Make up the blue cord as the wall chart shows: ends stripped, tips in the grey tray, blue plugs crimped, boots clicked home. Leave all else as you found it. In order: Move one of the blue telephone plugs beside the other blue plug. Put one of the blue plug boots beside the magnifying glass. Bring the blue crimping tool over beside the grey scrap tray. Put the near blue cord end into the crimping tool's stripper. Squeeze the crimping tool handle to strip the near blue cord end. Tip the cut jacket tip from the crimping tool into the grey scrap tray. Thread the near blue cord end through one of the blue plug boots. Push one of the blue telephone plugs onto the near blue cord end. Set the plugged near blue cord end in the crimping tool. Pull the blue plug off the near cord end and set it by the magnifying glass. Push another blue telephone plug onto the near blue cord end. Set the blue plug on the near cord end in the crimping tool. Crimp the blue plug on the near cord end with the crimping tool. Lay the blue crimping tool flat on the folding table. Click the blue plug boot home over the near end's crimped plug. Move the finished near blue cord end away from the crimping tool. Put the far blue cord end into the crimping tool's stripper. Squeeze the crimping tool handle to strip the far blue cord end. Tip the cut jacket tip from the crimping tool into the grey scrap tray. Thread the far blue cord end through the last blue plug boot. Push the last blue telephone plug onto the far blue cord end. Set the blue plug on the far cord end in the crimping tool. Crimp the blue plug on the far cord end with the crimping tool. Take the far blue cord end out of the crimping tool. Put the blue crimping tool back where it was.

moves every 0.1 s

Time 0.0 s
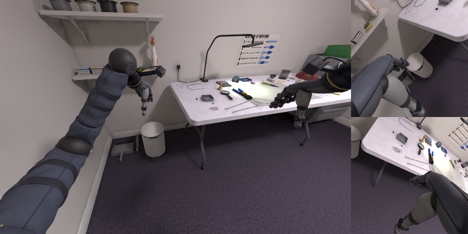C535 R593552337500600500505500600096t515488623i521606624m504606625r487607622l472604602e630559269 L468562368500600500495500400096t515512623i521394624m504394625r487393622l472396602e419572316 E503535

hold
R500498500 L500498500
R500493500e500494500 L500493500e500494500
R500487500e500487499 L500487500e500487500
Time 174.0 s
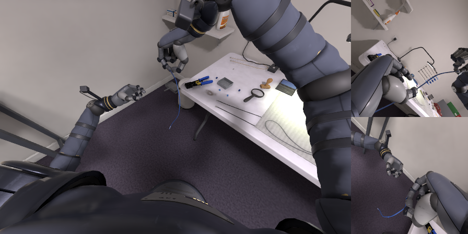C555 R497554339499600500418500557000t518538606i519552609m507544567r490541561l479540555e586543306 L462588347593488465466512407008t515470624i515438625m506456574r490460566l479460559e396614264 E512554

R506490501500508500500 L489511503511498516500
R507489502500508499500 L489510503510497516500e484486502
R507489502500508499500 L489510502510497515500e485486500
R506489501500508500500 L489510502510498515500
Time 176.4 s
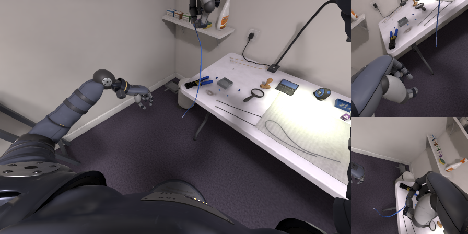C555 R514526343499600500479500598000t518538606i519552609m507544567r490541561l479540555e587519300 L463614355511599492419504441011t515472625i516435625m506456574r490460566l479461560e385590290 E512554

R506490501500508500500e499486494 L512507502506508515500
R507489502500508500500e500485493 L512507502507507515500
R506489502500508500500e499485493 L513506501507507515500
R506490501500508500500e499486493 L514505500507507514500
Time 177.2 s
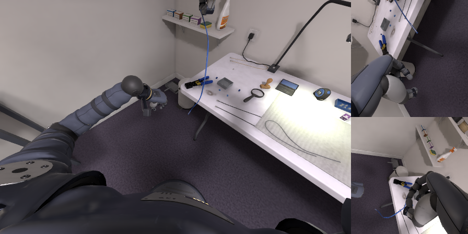C555 R517521344500600500493500600000t518538606i519552609m507544567r490541561l479540555e586510296 L478617352478595523410490458011t515472625i516435625m506456574r490460566l479461560e398594302 E512554

L528497485515507504500
L528498485515508504500
L528498485515508505500
L528498484515508505500
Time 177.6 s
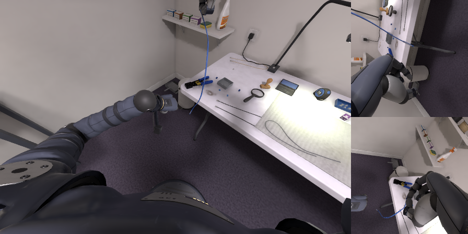C555 R517521344500600500493500600000t518538606i519552609m507544567r490541561l479540555e586511296 L490616347476585546406492467011t515472625i516435625m506456574r490460566l479461560e405598304 E512554

L528497485515508504500
L527498485515507504500
L527498485515507504500
L527498485515508505500
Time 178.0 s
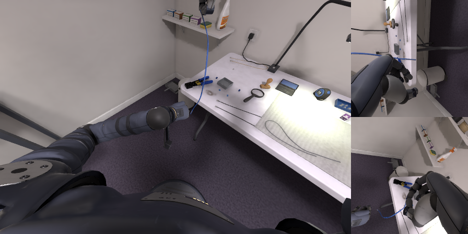C555 R517521344500600500493500600000t518538606i519552609m507544567r490541561l479540555e586511296 L502614341478571567403492476011t515472625i516435625m506456574r490460566l479461560e414603306 E512554

L527498486515508505500
L527499486515507504500
L527499486515507504500
L527499486515508505500
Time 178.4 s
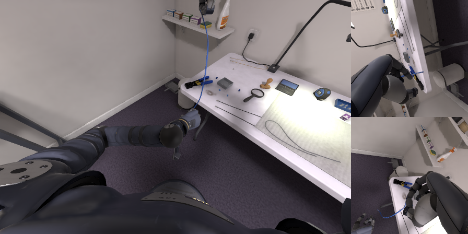C555 R517521344500600500493500600000t518538606i519552609m507544567r490541561l479540555e586511296 L515613336482552583402490484011t515472625i516435625m506456574r490460566l479461560e425608306 E512554

L527499486515508505500e522503504
L525499487514507504500
L515499492509505502500
hold
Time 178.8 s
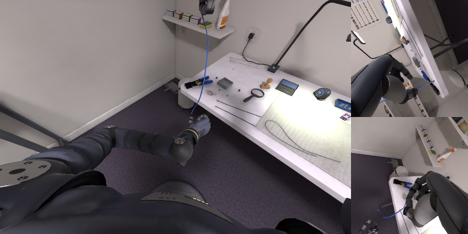C555 R517521344500600500493500600000t518538606i519552609m507544567r490541561l479540555e586511296 L523612332487536592401487491011t515472625i516435625m506456574r490460566l479461560e432609307 E512554

L500500500500500500500
hold
hold
hold
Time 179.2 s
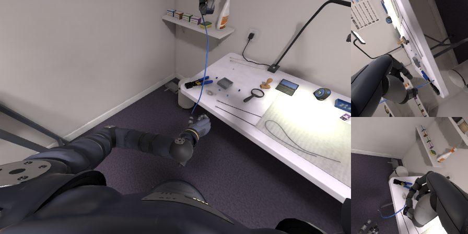C555 R517521344500600500493500600000t518538606i519552609m507544567r490541561l479540555e586511296 L523612332487537592401487491011t515472625i516435625m506456574r490460566l479461560e433609307 E512554

hold
hold
L500506511501502498500
L501512522503504496500
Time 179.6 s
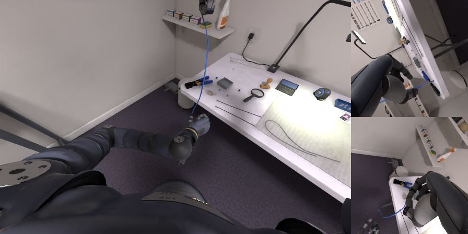C555 R517521344499600500493500600000t518538606i519552609m507544567r490541561l479540555e586511296 L523613335489536593401489493011t515472625i516435625m506456574r490460566l479461560e431608308 E512554

L500514527504504496500
L500513525503504496500
L500509519502503497500
L500505512
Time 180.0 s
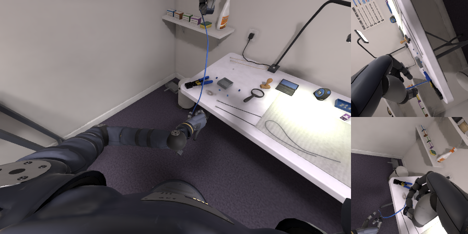C555 R517521344500600500493500600000t518538606i519552609m507544567r490541561l479540555e586511296 L524618344495532594400494497011t515472625i516435625m506456574r490460566l479461560e424606307 E512554

L500503509
L500503509
L500503509
L499503508
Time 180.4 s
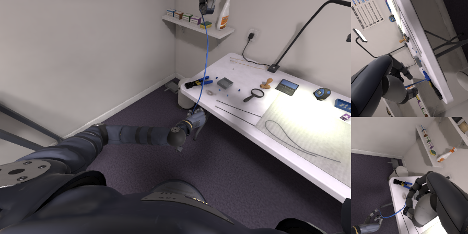C555 R517521344500600500493500600000t518538606i519552609m507544567r490541561l479540555e586511296 L524619348495532594400494497011t515472625i516435625m506456574r490460566l479461560e423605308 E512554

L500501505
hold
hold
hold
L499501499
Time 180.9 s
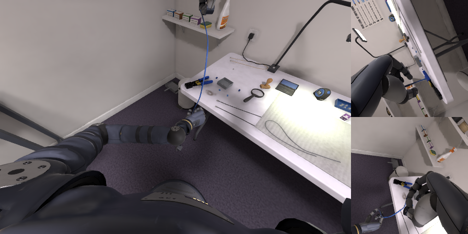C555 R517521344500600500493500600000t518538606i519552609m507544567r490541561l479540555e586511296 L524620349495532594400494497011t515472625i516435625m506456574r490460566l479461560e423605308 E512554

Le498498502
L499501500
hold
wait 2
L500500499t500494500i500505500
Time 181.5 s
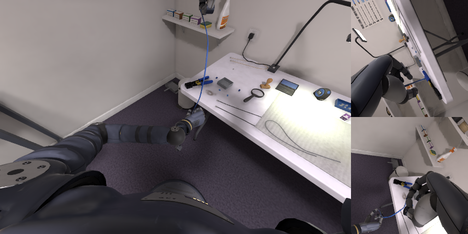C555 R517520344500600500493500600000t518538606i519552609m507544567r490541561l479540555e586510296 L523620349495532594400494497011t515472625i516435625m506456574r490460566l479461560e423605309 E512554

L501499499
Lt500494500i500505500
Lt500495499i500504499r500500499l500500499
Lt500499500i500501500r499500500
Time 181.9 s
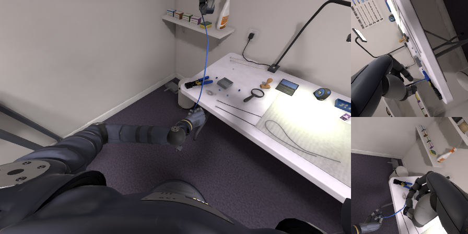C555 R517520344500600500493500600000t518538606i519552609m507544567r490541561l479540555e586510296 L524620349495532594400494497001t515464624i516441625m506456574r490460566l479461560e423605309 E512554

Li500501500r499500500
Lt499497500i500503500r500500501
Lt500495500i501505500
Lt500495500i501505500
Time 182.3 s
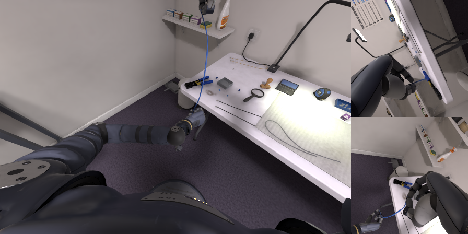C555 R517520344500600500493500600000t518538606i519552609m507544567r490541561l479540555e586510296 L524620349495532594400494497000t515462624i516444625m506456574r490460567l478461559e423605309 E512554

Lt500495500i500505500
Lt500497499i500503499r500500499
Lt501493497i501507497m500500498r500500497l501500499
Lt501491496i501509496m500500497l501500497
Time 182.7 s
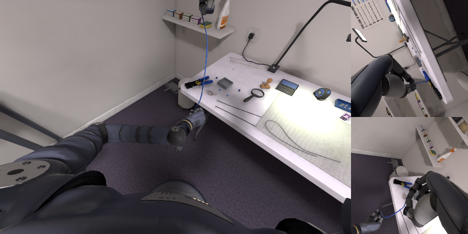C555 R517520344500600500493500600000t518538606i519552608m507544567r490541561l479540555e586510296 L524620349495532594400494497000t515461625i517448626m506456574r490460565l479461559e423605309 E512554

Li501505497m500500497r500500497
Lt501491497i500501498m500500497r500500497l501500497
Lt501494499i500501500m500500497r500500497l500500498
Lt502490498i501507497m500500497r500499498l500499498
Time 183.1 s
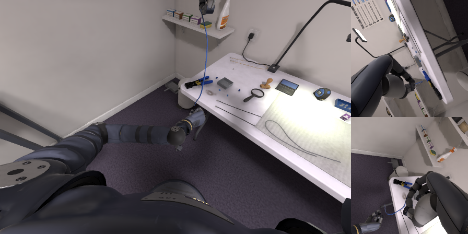C555 R517520344500600500493500600000t518538606i519552608m507544567r490541561l479540555e586510296 L524620349495532594400494497000t514458624i517448625m506456569r490460562l479461555e423605309 E512554

Lt502490498i502510497m500500497r500499498
Lt502489497m500500497r500499497l500499498
Lm500500497l500499498
Lt502492497i501508497m500499498r500499498
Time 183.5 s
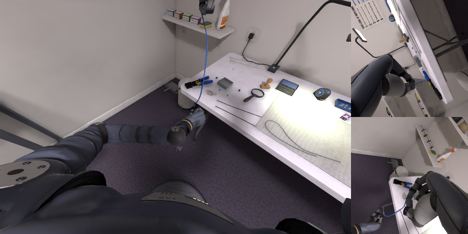C555 R517520344500600500493500600000t518538606i519552608m507544567r490541561l479540555e586510296 L524620349495532594400494497000t513458625i517449626m506456566r490459558l479459553e423605309 E512554

Lt502492498i500507498m500499500r500499500l500500501
Lt502495499i500504499m500500502r500500502
Lt502498499i499500500m500501505r500501504l501501504
Lt502494498i500503499m500501506r500501505l501501504
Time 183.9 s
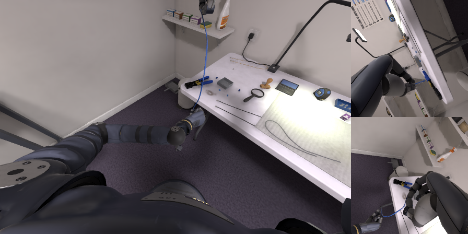C555 R517520344500600500493500600000t518538606i519552608m507544567r490541561l479540555e586510296 L524620349495532594400494497000t513459625i517448626m506456567r490459560l479460554e423605309 E512554

Lt502491497i501508497m500500503r500500503l500501502
Lt502490497i501509497m500500499r499500499l500500499
Lt501496499i500501499
Lt502497499i500499500m500500501r500500501l500500501
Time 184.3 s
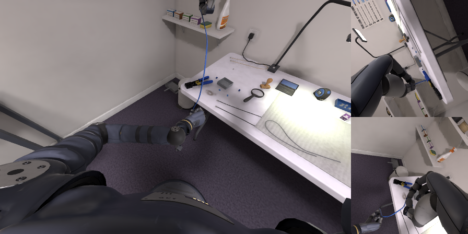C555 R517520344500600500493500600000t518538606i519552608m507544567r490541561l479540555e586510296 L524620349495532594400494497000t513460625i517450625m506456569r490459562l479460556e423605309 E512554

Li500501500m500500503l500501502
Li500500501m500500504r500500503l500501503
Lt502491498i501505499
Lt502488497i502510497m500500497r500500498l501499498
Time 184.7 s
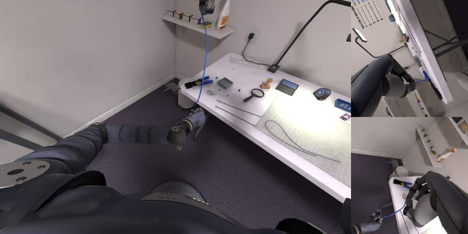C555 R517520344500600500493500600000t518538606i519552608m507544567r490541561l479540555e586510296 L524620349495532594400494497000t514459625i517448626m506457573r490459565l478461558e423605309 E512554

Lt502489497i501509497m500500497
Lt502491497i501508497m500500497r500500497
Lt502493498i501507498m500500497r500500497l500500498
Lt502495499i501504499m500500498r500499498
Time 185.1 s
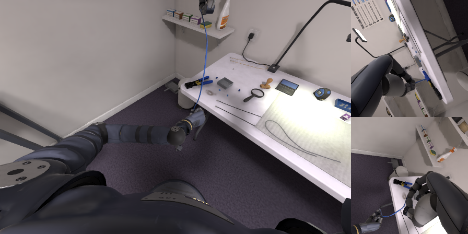C555 R517520344500600500493500600000t518538606i519552608m507544567r490541561l479540555e586510296 L524620349495532594400494497000t513459625i517450625m507456569r490459561l479460555e423605309 E512554

Lt502498499i499500500m500500502r500500501l500500501
Lt502495498i500503499m500500504
L500500501t502496499i500502500r500500502
L500501501t502502500i500497500m500500503r500500502l500500502
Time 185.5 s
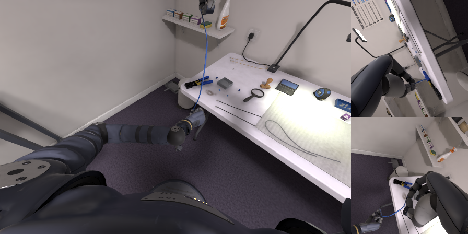C555 R517520344500600500493500600000t518538606i519552608m507544567r490541561l479540555e586510296 L524620349495532594400494497000t514459625i517448626m507457571r490459562l479460556e423605309 E512554

L500501501t502506500i499491501m500500503r500500502
Lt501507499i498488501r500500502l500500502
Li498490500r500500502
Li499493500l500500501
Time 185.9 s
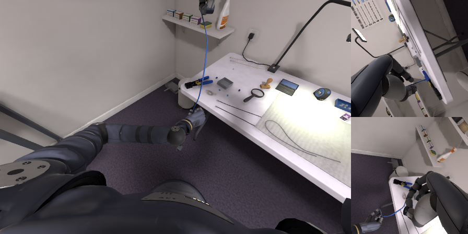C555 R517520344500600500493500600000t518538606i519552608m507544567r490541561l479540555e586510296 L524620349495532594400494497003t515466624i515441627m506457574r490459565l478460558e423605309 E512554

Lt500501500i500499498r500501501
hold
L500500500l501501501
hold
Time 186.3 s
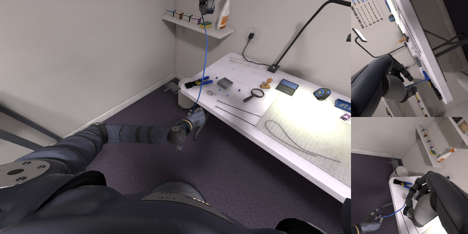C555 R517520344500600500493500600000t518538606i519552608m507544567r490541561l479540555e586510296 L524620350495532594400494497004t515467624i516440625m507456574r490460566l478461559e423605309 E512554

hold
hold
hold
hold
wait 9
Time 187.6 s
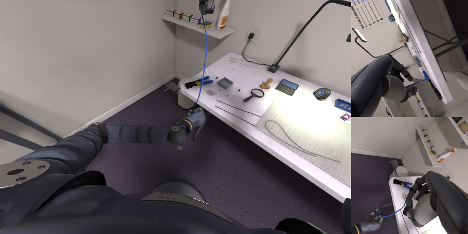C555 R517520344500600500493500600000t518538606i519552608m507544567r490541561l479540555e586510296 L524620350495532594400494497004t515467624i516440625m507456574r490460566l479461560e423605309 E512554

hold
L500500501
L499499503
L498499503
L499499503
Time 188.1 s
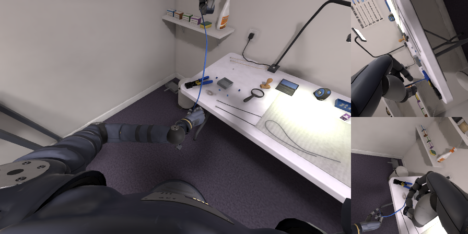C555 R517520344500600500493500600000t518538606i519552608m507544567r490541561l479540555e586510296 L523620350495532594400494497004t515467624i516440625m507456574r490460566l479461560e422604309 E512554

hold
hold
hold
hold
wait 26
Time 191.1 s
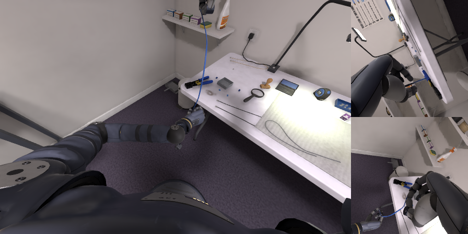C555 R517520344500600500493500600000t518538606i519552608m507544567r490541561l479540555e586510296 L523620351495532594400494497004t515467624i516440625m507456574r490460566l479461560e422604309 E512554

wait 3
L499500499
hold
L500501498
hold
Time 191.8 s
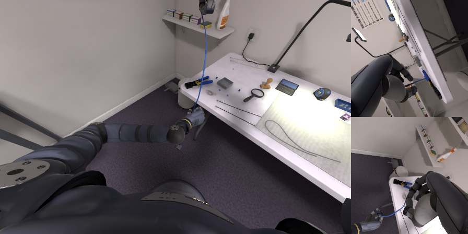C555 R517520344500600500493500600000t518538606i519552608m507544567r490541561l479540555e586510296 L523620350495532594400494497004t515467624i516440625m507456574r490460566l479461560e422604309 E512554

L500501499
hold
hold
hold
hold
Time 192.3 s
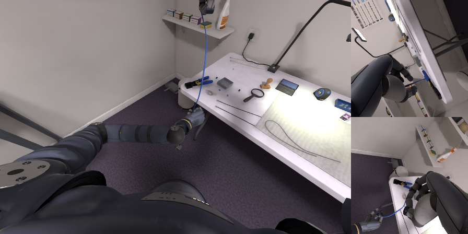C555 R517520344500600500493500600000t518538606i519552608m507544567r490541561l479540555e586510296 L523620350495532594400494497004t515467624i516440625m507456574r490460566l479461560e422604309 E512554

hold
Lt500496500i501505500
hold
Lt500496500i501505500
Lt500496500i500505500
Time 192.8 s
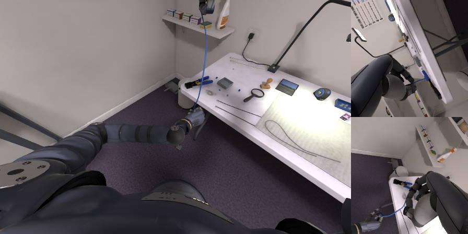C555 R517520344500600500493500600000t518538606i519552608m507544567r490541561l479540555e586510296 L523620350495532594400494497000t515463624i517445626m507456574r490460566l479461560e422604309 E512554

Lt500496500i500505500
Lt500496500
Lt500498499i501504498m500500499l500500499
Lm500500498r500499498l500499498
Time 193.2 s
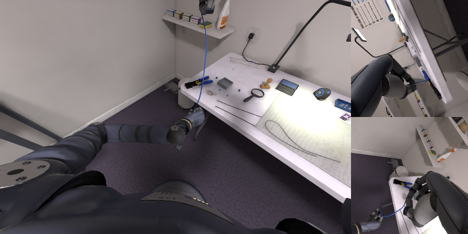C555 R517520344500600500493500600000t518538606i519552608m507544567r490541561l479540555e586510296 L523620350495532594400494497000t515463625i517449625m507456574r490460566l479461559e422604309 E512554

Li500502499m500500497
Lt501496499r500499498l500500498
hold
hold
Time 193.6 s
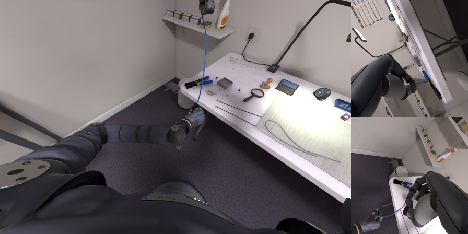C555 R517520344500600500493500600000t518538606i519552608m507544567r490541561l479540555e586510296 L523620350495532594400494497000t515464625i517450625m507456571r490459563l479461557e422604309 E512554

hold
hold
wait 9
Lt501491497m500500498r500500498l500499499
Li500501499m500500497l500499498
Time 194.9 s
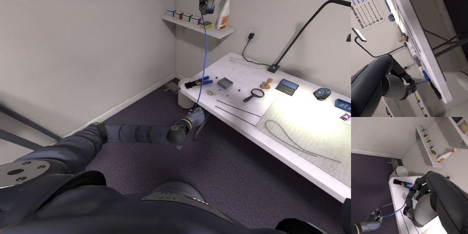C555 R517520344500600500493500600000t518538606i519552608m507544567r490541561l479540555e586510296 L523620350495532594400494497000t515463625i517450625m507456570r490459562l478460556e422604309 E512554

Lm500500497r500500497
Lm500500497l500500498
Lr499499498
hold
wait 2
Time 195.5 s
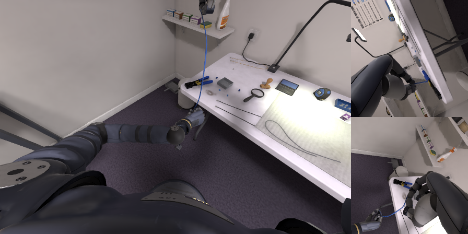C555 R517520344500600500493500600000t518538606i519552608m507544567r490541561l479540555e586510296 L523620350495532594400494497000t515463624i517450625m507456567r490458559l478460554e422604309 E512554

Lt502490497i500503499l501499500
Lt503487496i501505498m500499498r500500498l501499499
Lr500499498l500499498
Lt502488496m500499498r500499498
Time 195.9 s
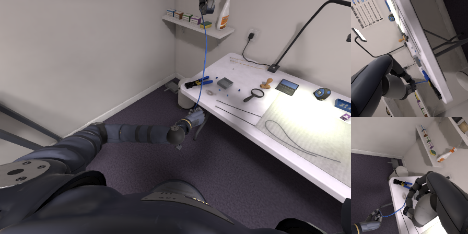C555 R517520344500600500493500600000t518538606i519552608m507544567r490541561l479540555e586510296 L523620350495532594400494497000t516462624i517450625m507455565r490458558l478459552e422604309 E512554

Lt502489496m500500498r500499498
Lm500500498l500499499
hold
hold
Lt503483494i502510496
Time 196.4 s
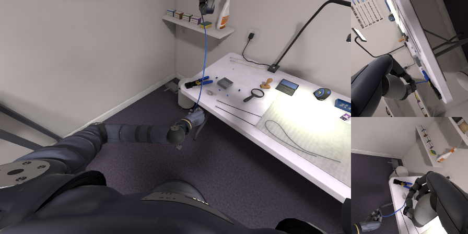C555 R517520344500600500493500600000t518538606i519552608m507544567r490541561l479540555e586510296 L523620350495532594400494497000t515462624i517450625m507455563r490457556l478458551e422604309 E512554

Lt503481493i502512495
Li502512495
hold
Lt503481492
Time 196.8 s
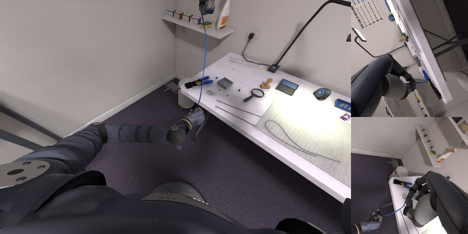C555 R517520344500600500493500600000t518538606i519552608m507544567r490541561l479540555e586510296 L523620350495532594400494497000t516459624i519448626m507455563r490457556l478458551e422604309 E512554

Lt503484493i501515493
hold
hold
hold
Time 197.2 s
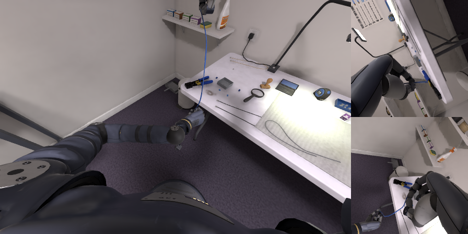C555 R517520344500600500493500600000t518538606i519552608m507544567r490541561l479540555e586510296 L523620350495532594400494497000t515459623i517447626m507455563r490457556l478458551e422604309 E512554

hold
Lt504481492i503521490
hold
Lt504480492i503522490
